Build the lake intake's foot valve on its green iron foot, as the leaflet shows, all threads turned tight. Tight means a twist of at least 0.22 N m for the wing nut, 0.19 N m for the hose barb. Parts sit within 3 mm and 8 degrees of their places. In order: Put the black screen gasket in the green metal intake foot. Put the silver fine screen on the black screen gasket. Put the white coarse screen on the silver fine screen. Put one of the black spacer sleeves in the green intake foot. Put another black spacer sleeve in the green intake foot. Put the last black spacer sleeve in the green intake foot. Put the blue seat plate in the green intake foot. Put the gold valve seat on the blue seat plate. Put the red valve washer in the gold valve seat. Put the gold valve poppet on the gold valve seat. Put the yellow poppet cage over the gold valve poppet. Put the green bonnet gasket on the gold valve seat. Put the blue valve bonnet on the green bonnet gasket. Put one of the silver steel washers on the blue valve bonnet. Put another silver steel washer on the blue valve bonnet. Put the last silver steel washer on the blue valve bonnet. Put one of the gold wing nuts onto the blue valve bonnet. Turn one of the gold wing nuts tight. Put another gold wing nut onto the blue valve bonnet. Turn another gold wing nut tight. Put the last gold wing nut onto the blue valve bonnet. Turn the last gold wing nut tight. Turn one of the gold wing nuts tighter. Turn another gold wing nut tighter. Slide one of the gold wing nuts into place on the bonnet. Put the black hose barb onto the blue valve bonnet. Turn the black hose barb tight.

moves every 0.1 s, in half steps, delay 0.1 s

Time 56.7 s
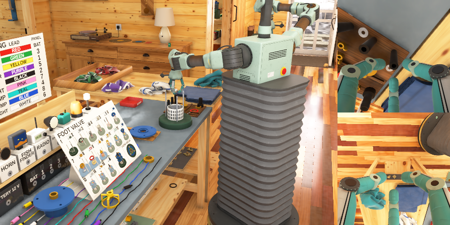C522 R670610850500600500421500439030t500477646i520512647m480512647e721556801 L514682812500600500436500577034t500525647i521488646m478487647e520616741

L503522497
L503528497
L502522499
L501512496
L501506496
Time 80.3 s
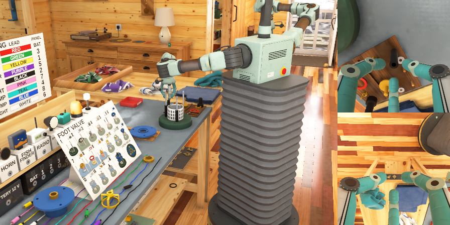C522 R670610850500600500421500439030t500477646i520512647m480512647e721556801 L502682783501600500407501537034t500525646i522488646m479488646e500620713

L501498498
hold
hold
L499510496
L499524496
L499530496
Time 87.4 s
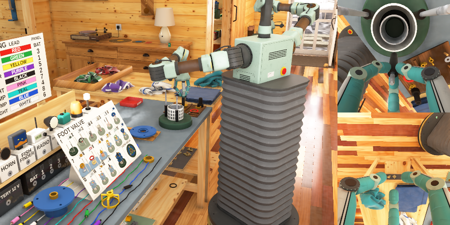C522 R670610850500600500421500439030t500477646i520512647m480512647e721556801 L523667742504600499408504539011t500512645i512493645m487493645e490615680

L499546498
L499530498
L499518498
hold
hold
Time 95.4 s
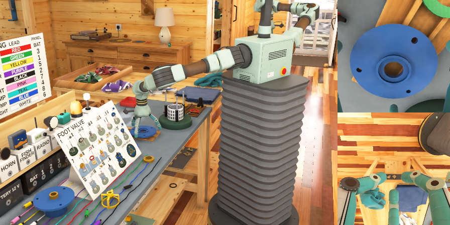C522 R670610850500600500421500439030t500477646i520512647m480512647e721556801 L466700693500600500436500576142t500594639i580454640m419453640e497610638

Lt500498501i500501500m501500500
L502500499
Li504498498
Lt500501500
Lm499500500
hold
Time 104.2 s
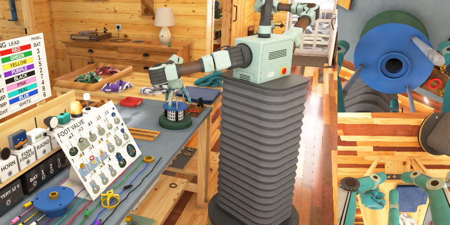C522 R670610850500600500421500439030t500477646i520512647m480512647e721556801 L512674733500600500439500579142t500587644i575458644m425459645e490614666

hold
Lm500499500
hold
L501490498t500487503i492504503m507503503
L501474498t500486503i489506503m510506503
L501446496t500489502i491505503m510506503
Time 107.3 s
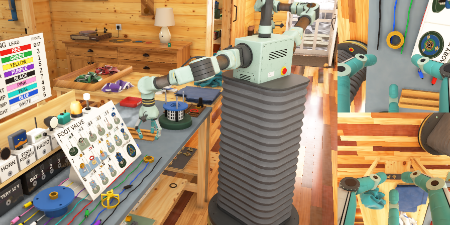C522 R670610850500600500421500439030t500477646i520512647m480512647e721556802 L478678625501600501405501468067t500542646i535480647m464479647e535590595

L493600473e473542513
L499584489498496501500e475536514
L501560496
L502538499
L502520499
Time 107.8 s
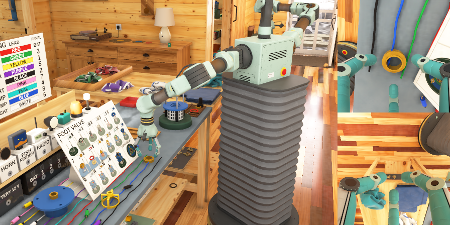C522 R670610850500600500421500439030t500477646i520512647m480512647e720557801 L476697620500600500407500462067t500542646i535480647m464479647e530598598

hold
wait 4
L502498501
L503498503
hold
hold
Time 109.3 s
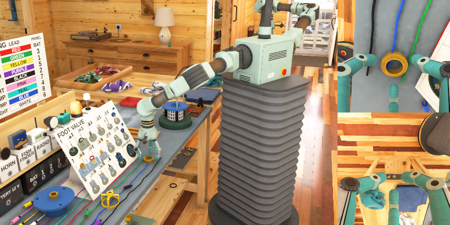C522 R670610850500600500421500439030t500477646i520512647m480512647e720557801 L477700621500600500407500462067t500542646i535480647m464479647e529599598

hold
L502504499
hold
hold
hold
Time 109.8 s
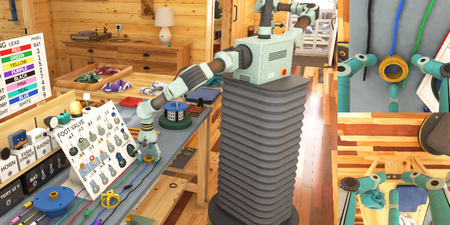C522 R670610850500600500421500439030t500477646i520512647m480512647e720557801 L476703621500600500407500462067t500542646i535480647m464479647e527600600

Lt500492500i492504500m508504500
Lt500488500i490506500m511506500
Lt500489500i494503500
Lt500497499i495503498m505503498
Lt500495498i490506496m508505497
Lt500490496i485509494m513508494
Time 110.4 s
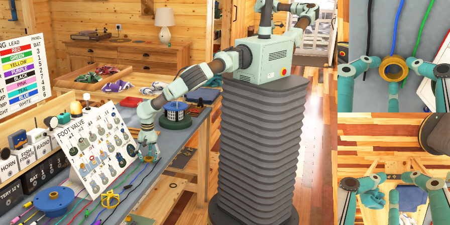C522 R670610850500600500421500439030t500477646i520512647m480512647e720557801 L476703621500600500407500463048t500532647i528484647m473484647e527600600

L501492498i486508495
L501482498m512506496
L502464501
L505442506502502501500
L509418519502506501500e526476483
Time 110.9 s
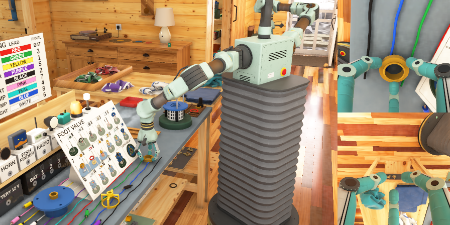C522 R670610850500600500421500439030t500477646i520512647m480512647e720557801 L476701621500600500407500462045t500531646i526485646m473485646e528599599

Re499496502 L514398537500514500500e528468483
L521394562500522500500
L529404586500528500500
L534422604500534500500
L537438615501538498500
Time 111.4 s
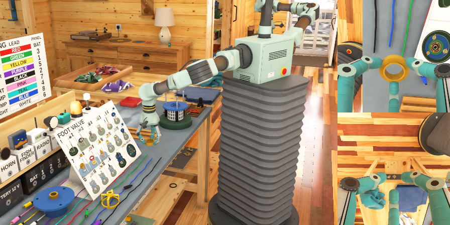C522 R670610850500600500421500439030t500477646i520512647m480512647e720556801 L479682630500600500404500473045t500531646i526485646m473485646e533593596

L540448620501542498500e467496522
L541452622501542498500
L541454622500542500500
L541454622500542500500i488508496
L541456622500542500500
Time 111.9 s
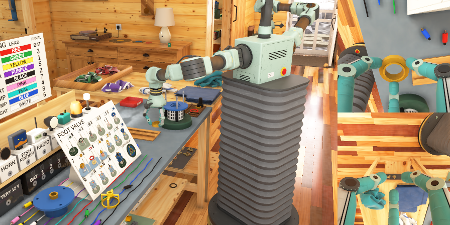C522 R670610850500600500421500439030t500477646i520512647m480512647e720556801 L487670656500600500400500502045t500531646i526485646m473485646e526591601

L541456624502542501500
L541456624502542499500
L541456622501542498500
L541454622501540498500
L541454622500540500500
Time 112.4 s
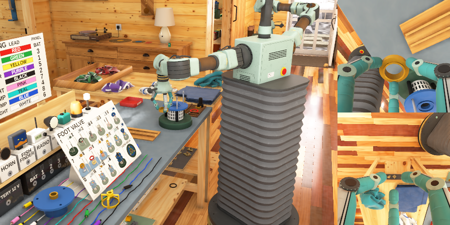C522 R670610850500600500421500439030t500477646i520512647m480512647e720556801 L495662682500600500406500533045t500531646i527485646m474485646e511594614

L541454624502542501500
L541454624502542501500e428518631
L541458624500542500500
L541462624500542500500
L540482620500540500500
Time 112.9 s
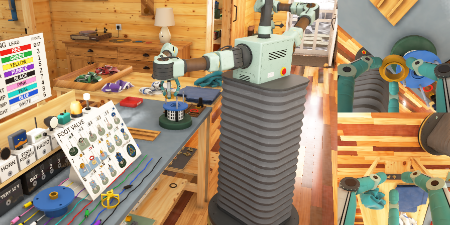C522 R670610850500600500421500439030t500477646i520512647m480512647e721556801 L504653709500600500420500560045t500531646i527485646m474485646e495600640

L538510611500538500500
L530544590502530501500
L520578560502522501500
L512590531
L505584510
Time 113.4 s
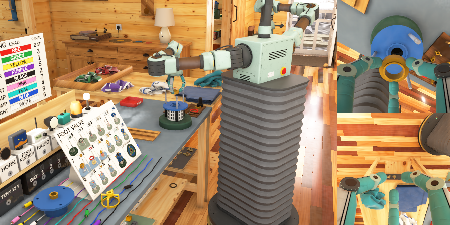C522 R670610850500600500421500439030t500477646i520512647m480512647e721556801 L511657732500600500438500578045t500531646i527485646m474485646e489604665

L502562501
L501542498
L501522498
hold
L501500498
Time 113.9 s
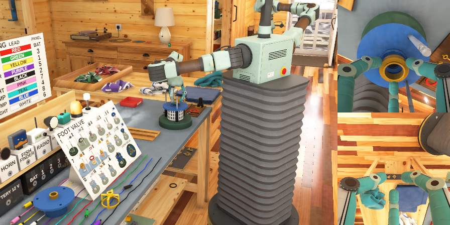C522 R670610850500600500421500439030t500477646i520512647m480512647e721556801 L511670733500600500439500580045t500531646i527485646m474485646e489611666

hold
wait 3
L499498496
hold
hold
L501496496
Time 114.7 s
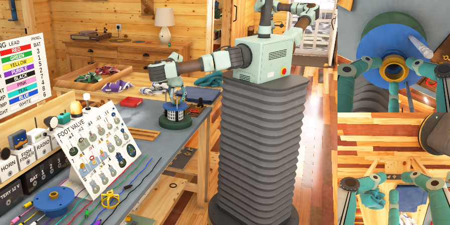C522 R670610850500600500421500439030t500477646i520512647m480512647e721556801 L511671733500600500439500579045t500531646i527485646m474485646e490611666

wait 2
L501500498
L503504497
L503508497
L503510497
L501510498
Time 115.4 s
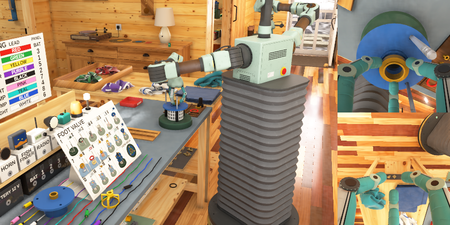C522 R670610850500600500421500439030t500477646i520512647m480512647e721556801 L512672733500600500439500579045t500531646i527485646m474485646e490612666

L501510498
L501506498
hold
L501500498
hold
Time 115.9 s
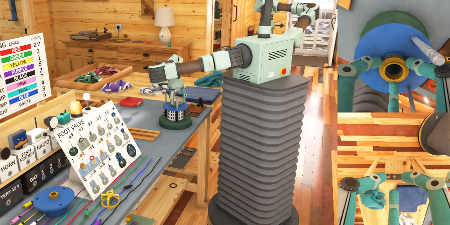C522 R670610850500600500421500439030t500477646i520512647m480512647e721556801 L512674733500600500439500579045t500531646i527485646m474485646e490613666

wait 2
Lt500493498i490507496m508505497
L501494498t500498499i497502499m503502499
L501488498t500501500i501500500m499500500
L501480498t500502500i502499500m498499500
L501476498t500503500i503498500m497498500
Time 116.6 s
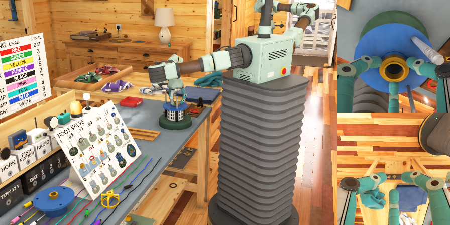C522 R670610850500600500421500439030t500477646i520512647m480512647e721556801 L512673733500600500439500579048t500533646i528485646m473485646e490612666

L501478498t500504500i503498500m496498500
Lt500504500i505496500m495497500
Lt500504500m496497500
hold
hold
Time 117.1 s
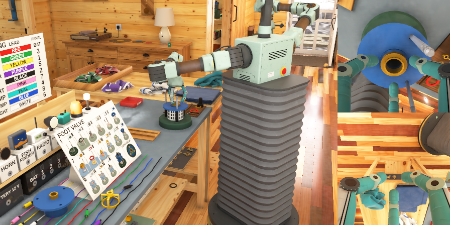C522 R670610850500600500421500439030t500477646i520512647m480512647e721556801 L512671733500600500439500579061t500539646i534481646m467481646e490611666

Lm499499500
Lt500500501
Lt500503501i502499501m497499501
Lt500513504i511494503m489494503
Lt500525503i524486503m476486503
Lt500536500i531482500m468482500
Lt500530497i527484497m473484497
Lt500518497
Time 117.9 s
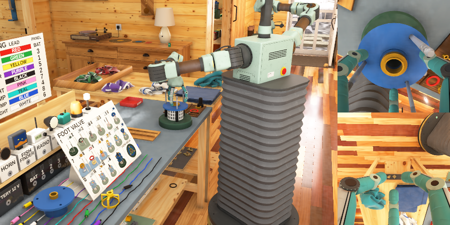C522 R670610850500600500421500439030t500477646i520512647m480512647e721556801 L512671733500600500439500579110t500563650i554469650m445469650e490611666

Lt500508498m493496498
hold
hold
hold
L501484498t500488500i493504500m508504500
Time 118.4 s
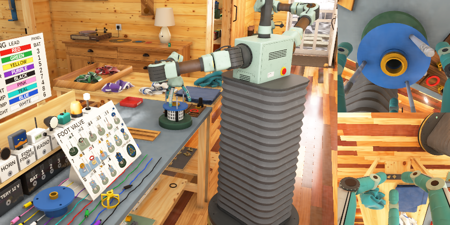C522 R670610850500600500421500439030t500477646i520512647m480512647e721556801 L512671733500600500439500579142t500583647i570459647m429459646e490611666

L501466498t500487500i490506500m511506500
L505438506500504500500t500489500i490506500m510506500
L512418516500510500500t500493500i491505500m509505500
L528418539500520500500t500494500i491506500m510506500
L543432560500528500500t500495500i491506500m510506500
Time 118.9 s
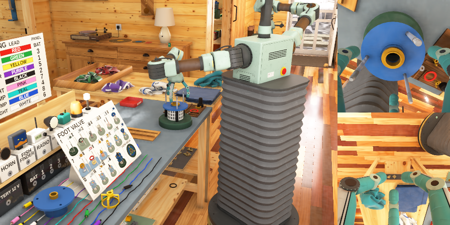C522 R670610850500600500421500439030t500477646i520512647m480512647e721556801 L512662734500600500441500581121t500569647i559466647m441466647e489607667

L556462579500536500500t500494500i491506500m510506500
L562486589500540500500t500493500i490505500m510506500
L563506589500542500500t500492500i490505500m510506500
L563516589500544500500t500492500i490505500m510506499
L563520589500544500500t500492499i490506495m510506494
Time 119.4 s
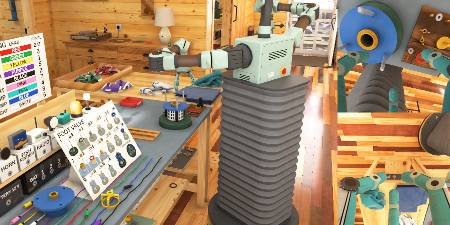C522 R670610850500600500421500439030t500477646i520512647m480512647e721556801 L524655752500600500466500594089t500557647i544475647m457475647e490603694

L563526589500542500500t500492500i490506492m510506491
L562538589502542501500t500492500i495503495m505503494
L559554584502540499500t500488495i496502494m503502495
L550574573502534499500t500488492
L540590555501526498500t500493496i497502497m503501498
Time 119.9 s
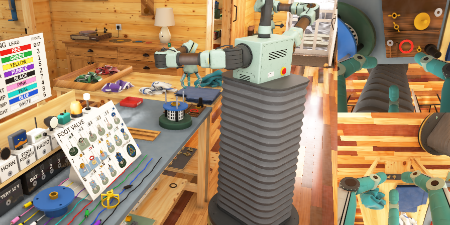C522 R670610850500600500421500439030t500477646i520512647m480512647e721556801 L536662770500600500494500600064t500545646i533481640m468482639e497606712

L525606534500518500500t500497502i494504497m506503498
L514614517502510501500t500499498i501500500m500499500
L505612504t500497498i498501500m501501500
L502602499t500495496i496502499m504502499
L501584496t500500497i502499500m498499500
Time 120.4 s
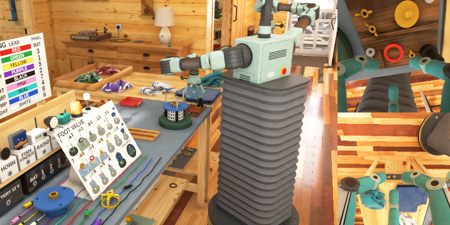C522 R670610850500600500421500439030t500477646i520512647m480512647e721556801 L542684778500600499507501600053t500536640i529483637m471483637e503619720

L501564498
L501542498m496498501
L501524498
L501512496
hold
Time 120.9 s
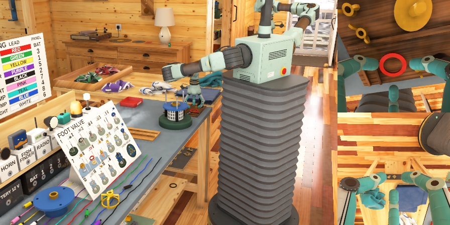C522 R670610850500600500421500439030t500477646i520512647m480512647e721556801 L542698778500600500507500600056t500536637i531482637m469482637e506627719

hold
hold
L499504496
L500514494
L500522494
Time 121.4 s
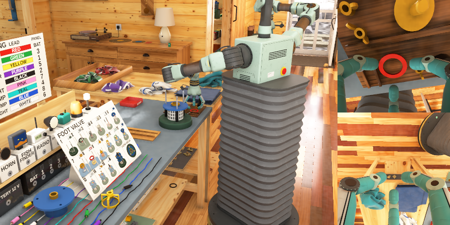C522 R670610850500600500421500439030t500477646i520512647m480512647e721556801 L542699778500600500507500600056t500537637i531482637m469482637e506628719

L499524496
L499520498
L499512498
L501506498
hold
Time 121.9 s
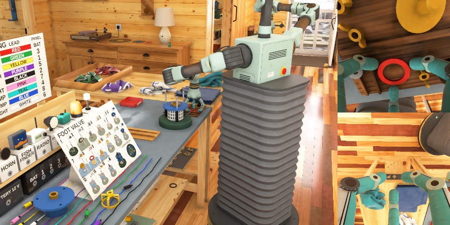C522 R670610850500600500421500439030t500477646i520512647m480512647e721556801 L542704778500600500507500600056t500537637i531482637m469482637e507630718

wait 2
Lt500494496i495503496m504502496
L501500496
L499502498t500495496m504502496
L499502498t500501501i499500500m501500500
Lt500499500i497502499m503502499
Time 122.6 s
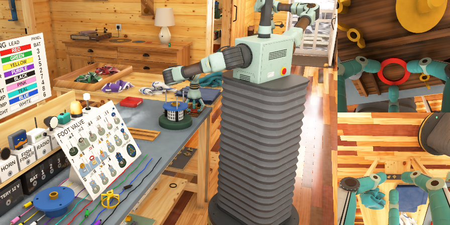C522 R670610850500600500421500439030t500477646i520512647m480512647e721556801 L542704778500600500507500600046t500531633i527485633m473484633e507631718

Li496502499m504502499
Lt500497499i496502498
L501498498
L501488498
L499472498
L499446498m504503498
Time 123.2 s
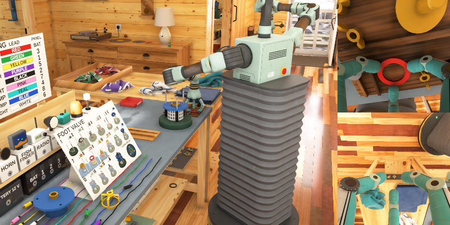C522 R670610850500600500421500439030t500477646i520512647m480512647e721556801 L542704778500600500507500600047t500532634i527484633m473484634e507631718

L499422498
L501398498
L499380496
L493370488500502500500e479426500
L486370475498504499500
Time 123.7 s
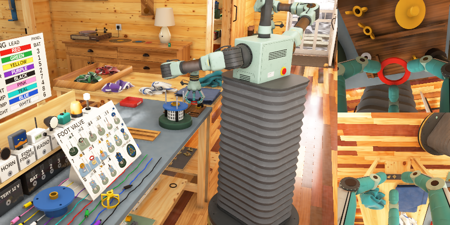C522 R670610850500600500421500439030t500477646i520512647m480512647e721556801 L542688778500600501507499600047t500532634i527484633m473484634e503621719

L472380454498508499500
L458392436498512499500
L445410417500516500500
L438426407500520500500
L434440399500522500500
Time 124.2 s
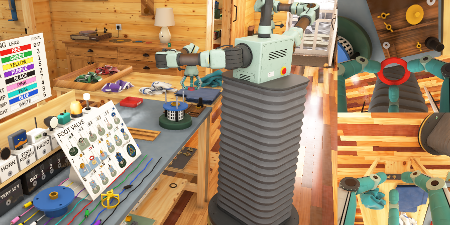C522 R670610850500600500421500439030t500477646i520512647m480512647e721556801 L534662766500600500515500599047t500532634i527484633m473484634e494602705

L430450396498522499500
L429458394498522499500
L429466392498522499500i497503498m504502498
L432490397498520499500
L438520405500518500500
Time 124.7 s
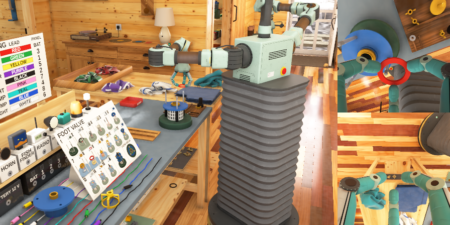C522 R670610850500600500421500439030t500477646i520512647m480512647e721556801 L521653747500600500529500596047t500532634i527484633m473484634e489596684

L454556430500514500500
L470582454500510500500
L486584477
L495572490
L499548496
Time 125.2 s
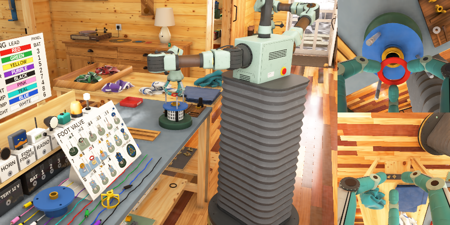C522 R670610850500600500421500439030t500477646i520512647m480512647e721556801 L511664733500600500539500592047t500532634i527485633m473484633e489600667

L501530498
hold
hold
L502500499
hold
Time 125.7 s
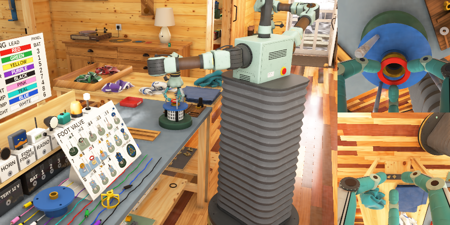C522 R670610850500600500421500439030t500477646i520512647m480512647e721556801 L511671733500600500539500592047t500532634i527485633m473484633e489604666

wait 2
L501500498
L499502498
L498506499
L498508499t500496498i497502499m503503499
L501508498
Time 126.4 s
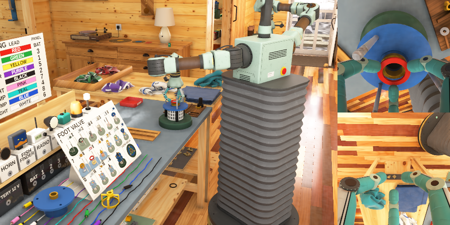C522 R670610850500600500421500439030t500477646i520512647m480512647e721556801 L511673733500600500539500592047t500532634i527485633m473484633e489604667

L501508498
L501508498
L501508498
L501506498
hold
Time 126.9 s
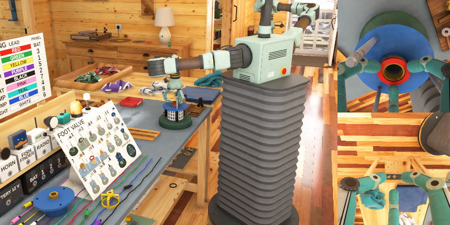C522 R670610850500600500421500439030t500477646i520512647m480512647e721556801 L511674733500600500539500592047t500532634i527484633m473484634e489605667

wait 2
Lt500498499i499502499m502502499
Lt500500499i499500500m501500500
L501496498t500502502i501499500m499499502
Lt500503503i503498502m497498504
L501492498t500505506i504497504m496498506
L501488496t500502504i504498504
L499486496t500501502i504498505m498499502
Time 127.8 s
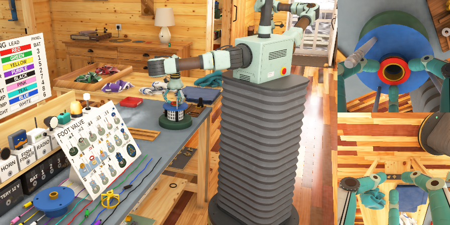C522 R670610850500600500421500439030t500477646i520512647m480512647e721556801 L511674733500600500539500592053t500535637i529483635m470482637e489605667

L499488498t500501501i502499503
L501492498t500501499
hold
Lt500501500m499500500
hold
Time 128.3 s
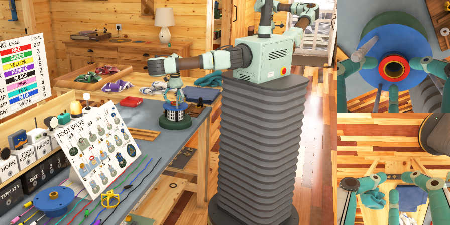C522 R670610850500600500421500439030t500477646i520512647m480512647e721556801 L511673733500600500539500592058t500537639i533481640m468481639e489604667

hold
L501482498t500495496i493504493m507504493
L501462498t500488493i490506493m510506493
L499430502i490506494m509505494
L504408509i492505498m508504498
L509404534
